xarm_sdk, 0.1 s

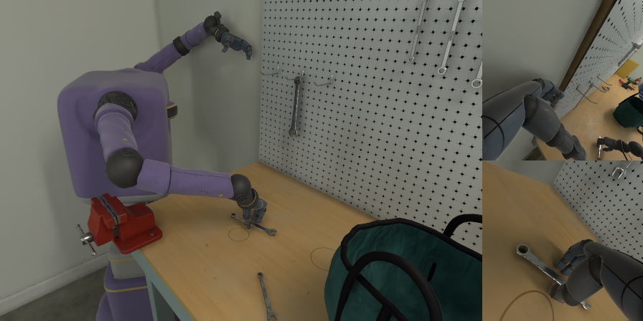R 444 -464 15, 0 -2 -100, 74 67 -1, 28, tips 17 18 106, 26 62 106, 7 62 106. L 483 28 475, -12 -85 -52, -98 1 21, 83, tips 17 11 104, 26 -92 107, 7 -92 107. Camera 255 -1246 620, 17 88 -43, 98 -19 0
right.set_servo_cartesian([444.4, -463.6, 15.4, -179.3, 0.5, 131.9])
right.set_gripper_position(285)
right.move_thumb(16.6, 18.5, 105.5)
right.move_index(26.3, 61.8, 106.5)
right.move_middle(7.2, 61.8, 106.5)
left.set_servo_cartesian([483.4, 27.7, 475.3, 157.6, -56.1, -71.6])
left.set_gripper_position(850)
left.move_thumb(16.7, 10.8, 104.2)
left.move_index(26.3, -91.7, 106.6)
left.move_middle(7.2, -91.7, 106.6)

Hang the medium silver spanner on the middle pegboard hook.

right.set_servo_cartesian([444.2, -463.5, 15.4, -179.2, 0.5, 131.9])
right.set_gripper_position(266)
right.move_thumb(16.6, 21.5, 105.5)
right.move_index(26.3, 59.3, 106.5)
right.move_middle(7.2, 59.3, 106.5)
left.set_servo_cartesian([483.4, 27.7, 475.3, 157.7, -56.2, -71.7])
